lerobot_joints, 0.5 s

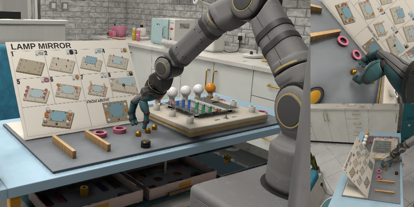R joints 8 35 13 97 -16 13 8, 594 42 888, 0 0 -100, 99 12 0, 34, tips 13 16 104, 20 63 105, 6 63 105. Torso joints 537. Base. Camera -365 647 1234, 80 -55 -24, -56 -83 4
{"j1.pos": 8.4, "j2.pos": 35.0, "j3.pos": 13.2, "j4.pos": 96.8, "j5.pos": -16.3, "j6.pos": 12.5, "j7.pos": 8.1, "grip.pos": 43, "thumb_x.pos": 13.0, "thumb_y.pos": 16.0, "thumb_z.pos": 104.4, "index_x.pos": 19.6, "index_y.pos": 62.7, "index_z.pos": 105.5, "middle_x.pos": 5.6, "middle_y.pos": 63.5, "middle_z.pos": 104.9, "t1.pos": 537.1, "forward.pos": 0.0, "left.pos": 0.0, "turn_left.pos": 0.0}

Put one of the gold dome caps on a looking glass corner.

{"j1.pos": 6.6, "j2.pos": 38.1, "j3.pos": 10.9, "j4.pos": 97.0, "j5.pos": -16.9, "j6.pos": 9.0, "j7.pos": 9.1, "grip.pos": 27, "thumb_x.pos": 13.0, "thumb_y.pos": 21.9, "thumb_z.pos": 103.9, "index_x.pos": 19.6, "index_y.pos": 57.9, "index_z.pos": 104.9, "middle_x.pos": 5.6, "middle_y.pos": 59.5, "middle_z.pos": 104.4, "t1.pos": 537.1, "forward.pos": 0.0, "left.pos": 0.1, "turn_left.pos": 0.0}
